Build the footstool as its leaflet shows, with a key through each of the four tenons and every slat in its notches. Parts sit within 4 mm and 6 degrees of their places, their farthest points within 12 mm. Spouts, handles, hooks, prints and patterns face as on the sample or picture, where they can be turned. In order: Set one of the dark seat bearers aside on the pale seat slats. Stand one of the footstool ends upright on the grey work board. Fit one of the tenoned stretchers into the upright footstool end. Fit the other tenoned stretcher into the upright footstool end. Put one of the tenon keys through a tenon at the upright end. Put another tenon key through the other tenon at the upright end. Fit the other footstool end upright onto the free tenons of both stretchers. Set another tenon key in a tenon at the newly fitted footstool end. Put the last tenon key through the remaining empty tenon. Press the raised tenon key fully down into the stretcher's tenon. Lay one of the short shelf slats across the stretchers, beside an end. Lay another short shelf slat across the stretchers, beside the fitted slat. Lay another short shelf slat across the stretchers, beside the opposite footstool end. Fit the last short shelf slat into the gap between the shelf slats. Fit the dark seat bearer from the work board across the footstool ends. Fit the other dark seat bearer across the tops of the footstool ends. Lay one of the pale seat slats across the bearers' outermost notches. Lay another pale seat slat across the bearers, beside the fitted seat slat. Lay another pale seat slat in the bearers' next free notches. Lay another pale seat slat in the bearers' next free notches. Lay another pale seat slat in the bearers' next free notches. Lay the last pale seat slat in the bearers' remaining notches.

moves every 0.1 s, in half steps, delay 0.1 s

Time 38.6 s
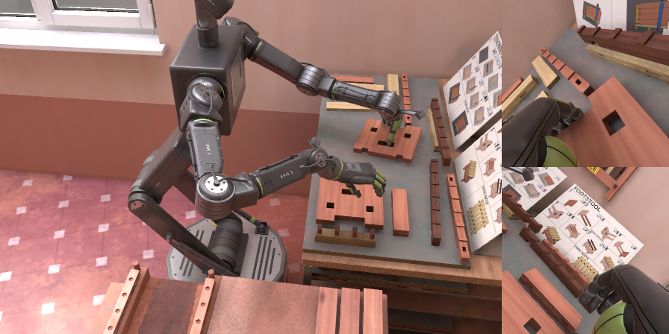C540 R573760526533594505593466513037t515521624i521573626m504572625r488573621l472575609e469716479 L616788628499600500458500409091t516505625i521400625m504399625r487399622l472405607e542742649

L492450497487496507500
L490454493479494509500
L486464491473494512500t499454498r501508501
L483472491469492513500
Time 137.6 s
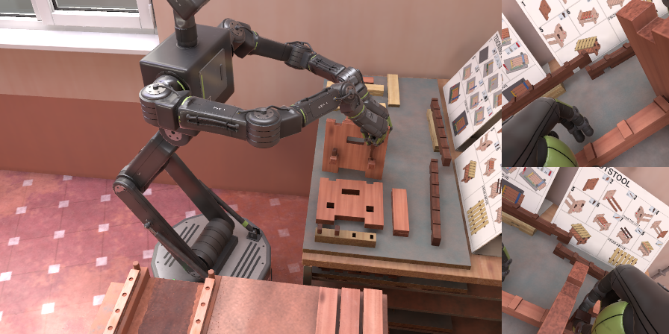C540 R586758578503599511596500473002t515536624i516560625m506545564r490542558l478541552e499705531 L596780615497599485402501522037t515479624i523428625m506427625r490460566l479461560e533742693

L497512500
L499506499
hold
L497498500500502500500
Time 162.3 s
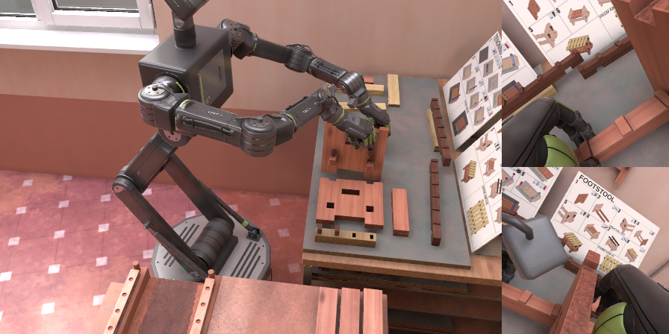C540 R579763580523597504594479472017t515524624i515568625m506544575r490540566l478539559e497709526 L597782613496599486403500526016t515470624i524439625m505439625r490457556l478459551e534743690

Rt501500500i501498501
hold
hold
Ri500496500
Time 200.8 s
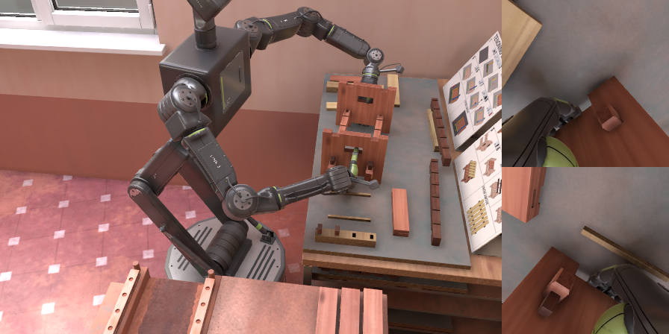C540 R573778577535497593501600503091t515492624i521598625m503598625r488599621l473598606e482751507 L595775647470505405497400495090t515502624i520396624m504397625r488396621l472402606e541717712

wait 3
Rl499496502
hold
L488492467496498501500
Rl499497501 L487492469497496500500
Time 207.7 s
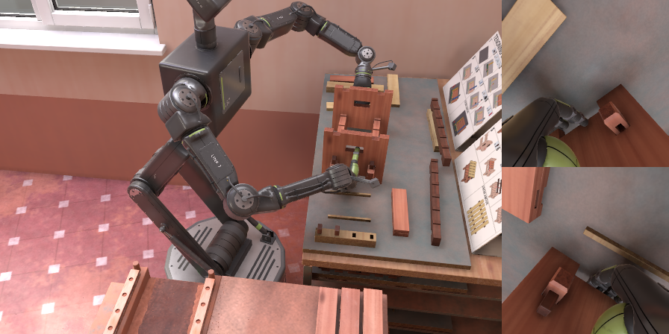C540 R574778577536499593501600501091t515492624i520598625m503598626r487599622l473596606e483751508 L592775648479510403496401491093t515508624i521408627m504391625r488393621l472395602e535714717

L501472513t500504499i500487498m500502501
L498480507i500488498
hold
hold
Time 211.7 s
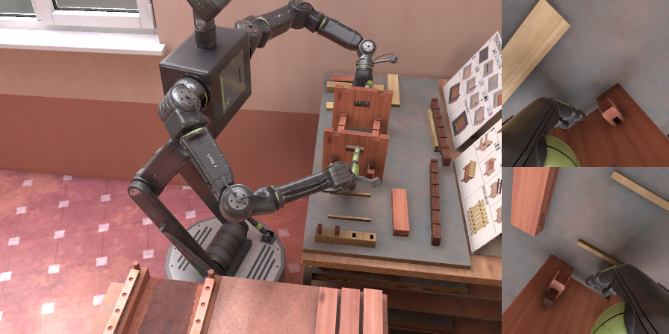C540 R571771567536504593499600496096t516488623i521606624m504609625r487606622l472604602e481745501 L593770651479510403496401491096t515513623i521396625m504393626r488393621l472395602e534712719

Rm500499500
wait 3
R499498501
hold
hold
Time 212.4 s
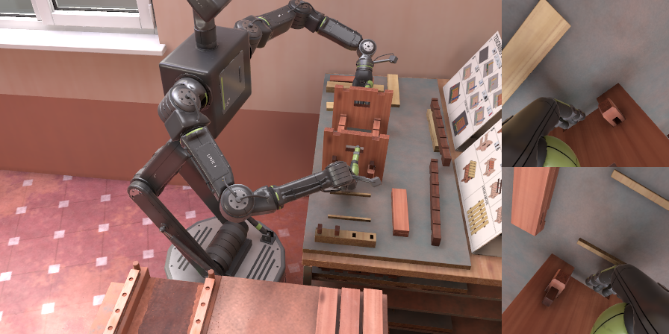C540 R571771567536504593499600496096t516488623i521606624m504606625r487606622l472604602e481745501 L593770651479510403496401491096t515513623i521396625m504393626r488393621l472395602e534712719

hold
Ri499500500m500499500
Ri498500500m500485500r500492501l500499501
Ri496500500m501453485r501462496l501480507
Ri495500500m501446465r502438471l505449498
Rm502461454r503449450l507439471
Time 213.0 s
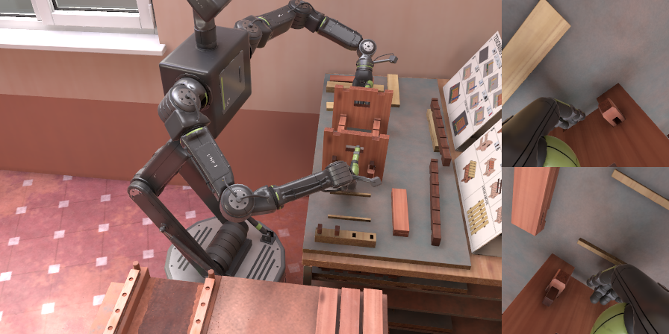C540 R572771567536504593499600496086t515487623i518606624m505570617r488578620l473590608e481745501 L593770651479510403496401491096t515513623i521396625m504393626r488393621l472395602e534712719

Rm501484466r501477453l504462452
Rr501496478l502488465
Rr500500496l500502486
Rr500500498l501500498
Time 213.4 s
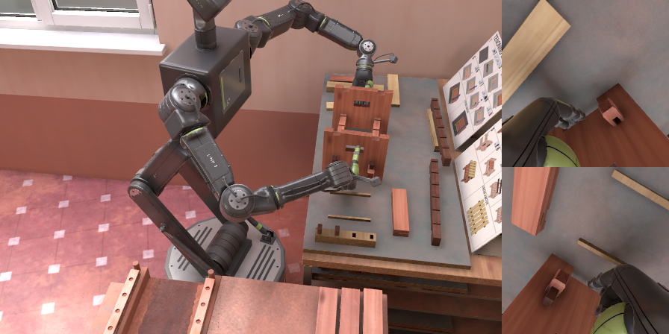C540 R572771567536504593499600496071t516487623i516604624m506543575r490540570l479538564e481745501 L593770651479510403496401491096t515513623i521396625m504393626r488393621l472395602e534712719

R497498497499498501500t499512501i499488501r500501496l500500497 L496490498
R496496493496496501500l500500497 L496478498501500499500
R495492486490490501500t500514500i500487500 L499460499503502497500
R492490477484484501500t500512500i500489500 L500442497506506497500
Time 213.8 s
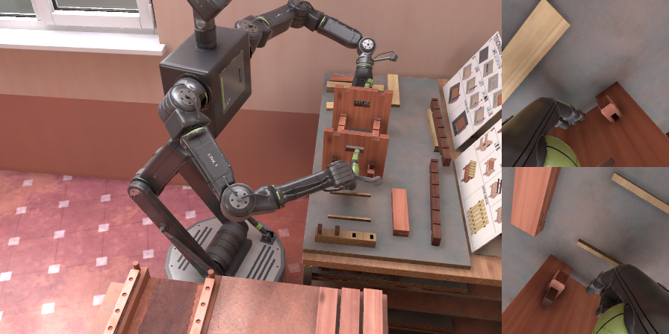C540 R571771566534506594498600494054t515499624i515592625m506543575r490540566l478539560e481745501 L593767651479511403496401490096t515513623i521396625m504393626r488393621l472395602e533711719

R492486472479480501500t500514500i500488500 L503436497511512497500
R491486467476476501500t500514500i500488500 L504440496516516496500
R489486466473474501500t500512500i500488500 L507454496519520493500
R489488466473474501500t500510500i500489500 L509468495523526492500
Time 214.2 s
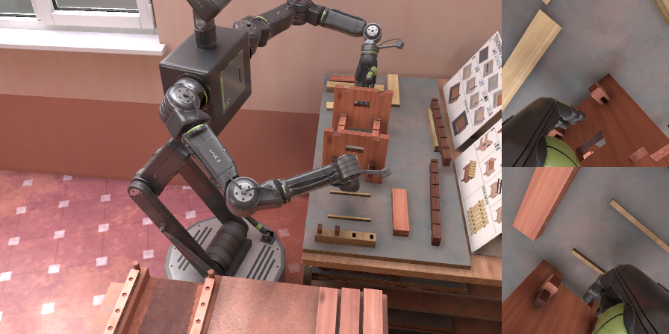C540 R569769560518522596499597478030t515515624i515577625m506543574r490540566l478539560e485738500 L594755651471520406492402481096t515513623i521396625m504393626r488393621l472395602e534709719

R489488466473472498500t500508500i500495500 L507478493526528489500
R489490466475472497500t500501500i500496499 L506482492524526488500e530486474
R489490466473474495500t501513497i502482496m500500498r500500498l501500498 L507482493523526486500
R488490467473474492500t500503499i500496499m500501500r500499500l501500500 L507482493523528486500
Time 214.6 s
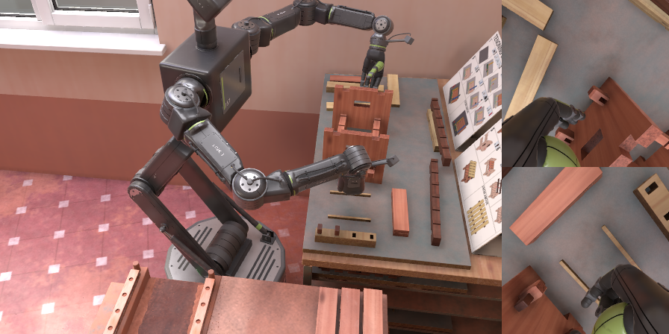C540 R567768552499541591507591459017t515523624i515568625m506543574r490540566l479539560e490731499 L596752650456539419479408467096t515513623i521396625m504393626r488393621l472395602e540707713

R488490467475474491500t501516496i502486496m500500498r500500499l500500498 L506482492522526485500
R488492467475474491500t500496502i499508502m500500501r500500501l500500501e503470492 L504482490520526483500
R488492467475474488500 L503482492520526483500
R487494466476474487500 L504484493519528482500
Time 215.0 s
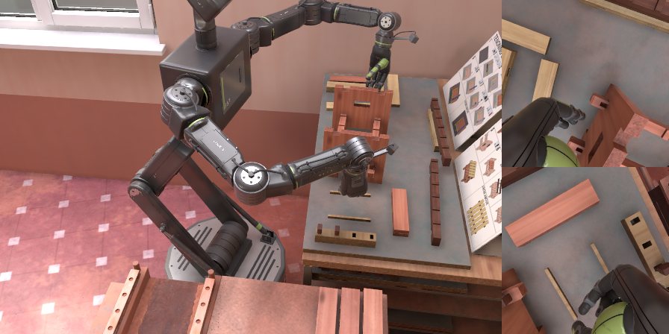C540 R564767545486558580523580445006t515531623i516562624m506543573r490540565l479539559e491725498 L597749649447557437462418458096t515513623i521396625m504393626r488393621l472395602e546704708

R485496467478472485500 L504484493517528481500
R487496469478472485500 L503484492519526479500
R487498469479474484500 L503484492516526479500
R487498469481474483500 L503486492515526478500
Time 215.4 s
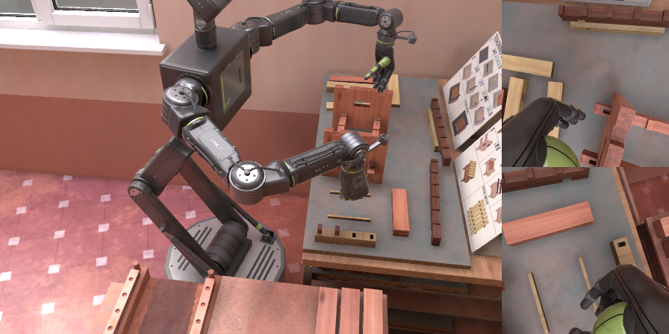C540 R561767537478573565543567439014t515526625i515567625m506543574r490540566l479539560e489721495 L599747649445572458442431457096t515513623i521396625m504393626r488393621l472395602e548702705

R485500467482474481500 L503488492515526478500
R484500469482474478500 L500490492513526476500
R484502469484474477500 L500490492510526476500
R482502467485474478500 L502490493510526476500
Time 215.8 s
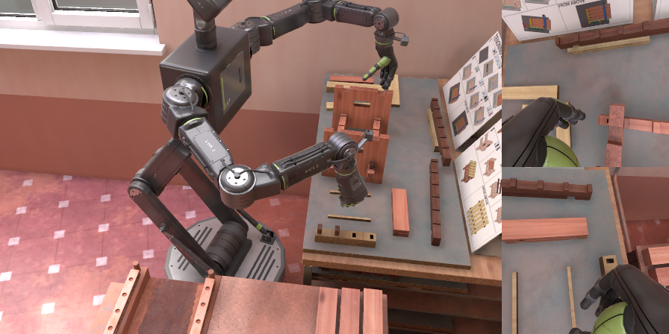C540 R559768529478584549564550442014t515526625i515567625m506543574r490540566l479539560e483720490 L600745648452585476423447465096t515513623i521396625m504393626r488393621l472395602e549701704

R484502466486474477500 L502490493510526476500
R484502466488474476500 L500492494509526475500
R484502466491474476500 L500492494506526475500
R482504467491474476500 L500490494503528475500
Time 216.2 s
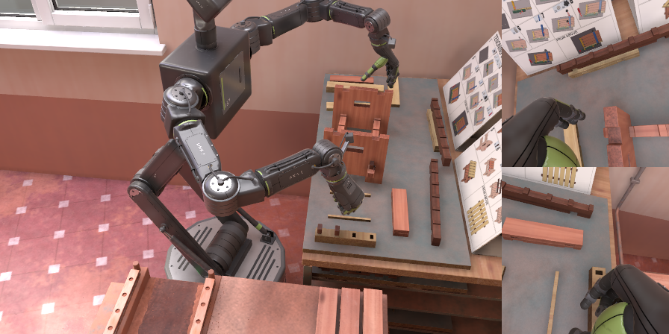C540 R556769522485592536582532452014t515526625i515567625m506543574r490540566l479539560e473720485 L601744647466593491409464478096t515513623i521396625m504393626r488393621l472395602e548700705

R482504467492474474500 L500492494503528475500
R482504467494474473500e441498482 L500492497503526475500e483496519
R484506466495476474500 L500492497502526473500
R485512470498478477500 L500492497499526473500
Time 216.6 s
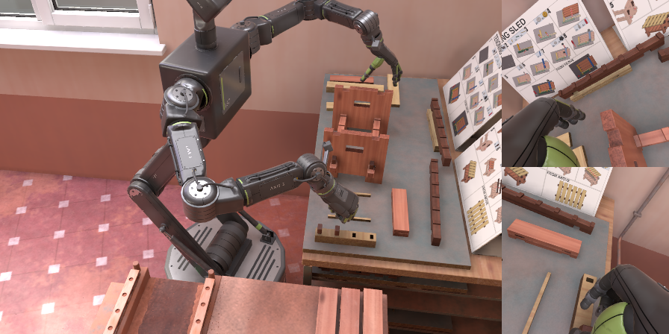C540 R553770514497596529594512469014t515526625i515567625m506543574r490540566l479539560e460721481 L603743647483599499401483497096t515513623i521396625m504393626r488393621l472395602e544700709

R488512476499482482500 L499494496498526474500
R492510483499488487500 L500494497498526474500
R495506491499494493500 L501492499496526473500
L501494499494526473500
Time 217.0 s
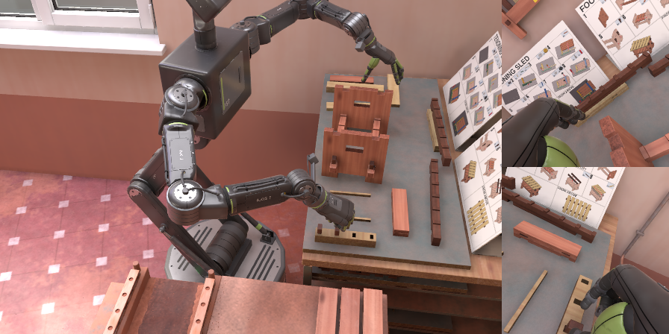C540 R551773509505596528598500480014t515526625i515567625m506543574r490540566l479539560e452721479 L604742646503600500402503517096t515513623i521396625m504393626r488393621l472395602e539701715

L500496500492526474500
L500500500492526477500
L500516500492524480500
L501536499493520481500
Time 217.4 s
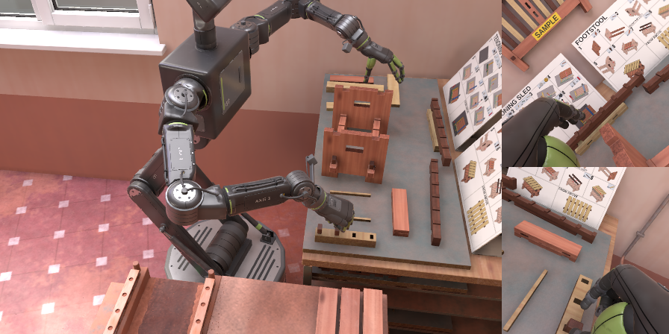C540 R551773509506596528598500480014t515526625i515567625m506543574r490540566l479539560e451721479 L605742645521597492409522536096t515513623i521396625m504393626r488393621l472395602e531703721

L500556500493514484500
L500570500493510490500
L497566500494508494500
L497548500
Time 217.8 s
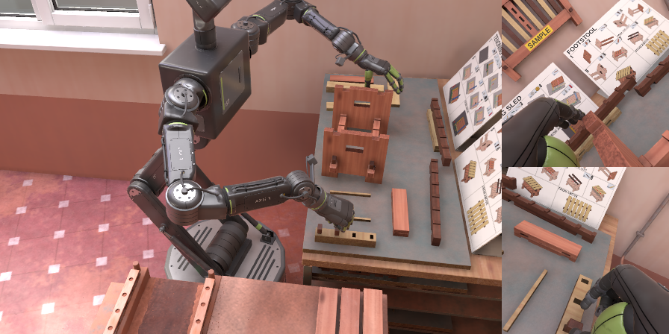C540 R551773509506596528598500480014t515526625i515567625m506543574r490540566l479539560e451721479 L606755645530594486416533544096t515513623i520395625m504393626r488393621l472395602e527705724

L494530500500502500500i501500500
Li502499500
L497498497
hold
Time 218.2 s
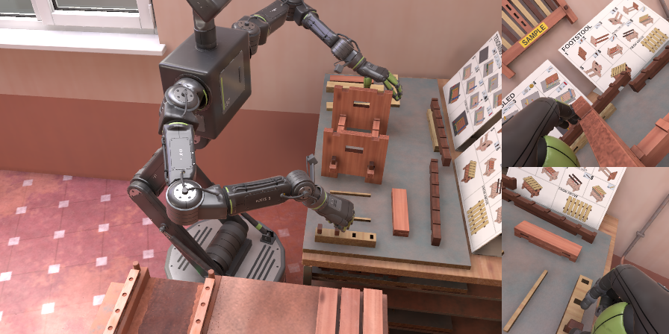C540 R551773509506596528598500480014t515526625i515567625m506543574r490540566l479539560e451721479 L606760645530594485417534545096t515512623i521395624m504393626r488393621l472395602e527706724

R499500499
R499502499 Li501499500
R497508500 Li501499500
R496516501501500499500
R494524500
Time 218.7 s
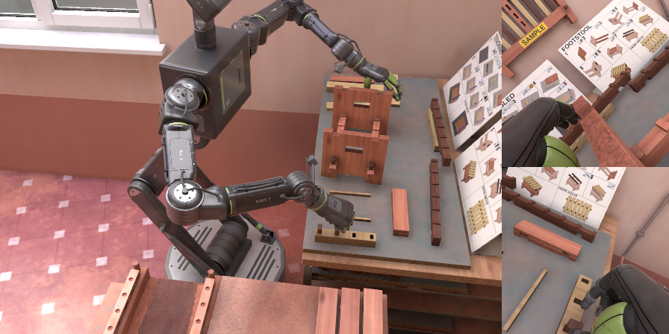C540 R551774509506596528598500480014t515526625i515567625m506543574r490540566l479539560e451722479 L606760645530594485417534545096t515512623i521394624m504393626r488393621l472395602e527706724

R494526500
R497524500500498500500 Li501499500
R497518500
R497510500
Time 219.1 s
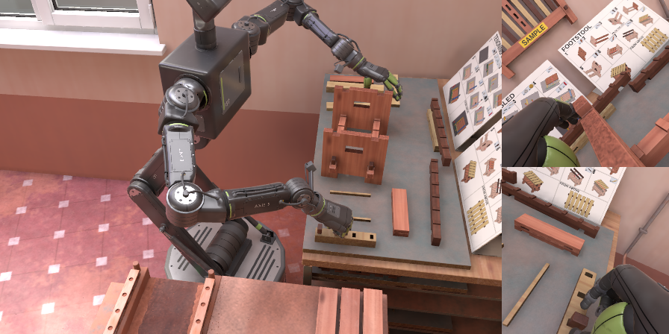C540 R551780509506596528598500481014t515526625i515567625m506543574r490540566l479539560e451724480 L606760645530594485417534545096t515512623i522393624m504393626r488393621l472395602e527706724

R499504499
Li500499500
hold
R499498501
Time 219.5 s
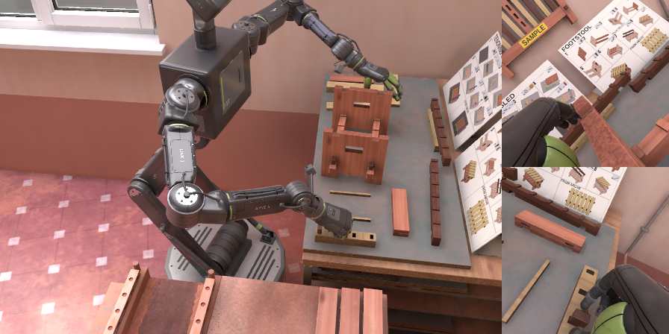C540 R551782509506596528598500481014t515526625i515567625m506543574r490540566l479539560e451725480 L606760645530594485417534545096t515512623i522394624m504393626r488393621l472395602e527706724

hold
Rt500507500i500495500
R497498500 Li499500500
Rt500506500i500495500
Rt500506500i501495500
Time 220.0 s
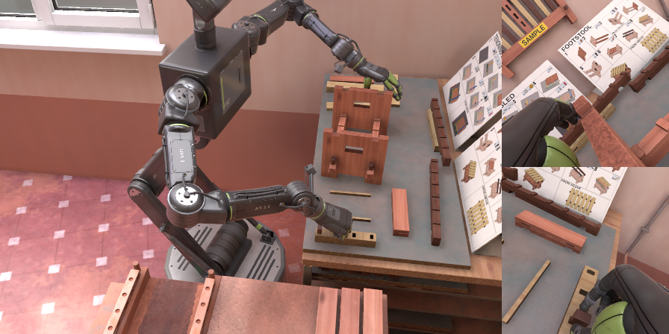C540 R551782509506596528598500481007t515532625i515563626m506543574r490540566l479539560e451725480 L606760645530594485417534545096t515512623i521393624m504393626r488393621l472395602e527706724

Rt500505500i501495500 Li500501500
Rt499506500i500495500
Rt500504499i500496499
Rt501508497i501492497m500500497r500500498l500500498 Li501500500
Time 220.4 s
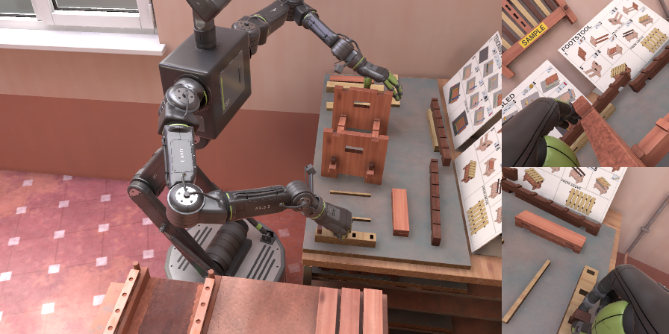C540 R551782509506596528598500481001t515535625i516560626m506543574r490540566l479539560e451725480 L606760645530594485417534545096t515512623i521395624m504393626r488393621l472395602e527706724

R499498499r500500497l501500497
R499494499t501510497i501491497m500500497r500500497 Li501500500
R497486500m500500497r500500497l501501497
R497476500m500500497r500500497
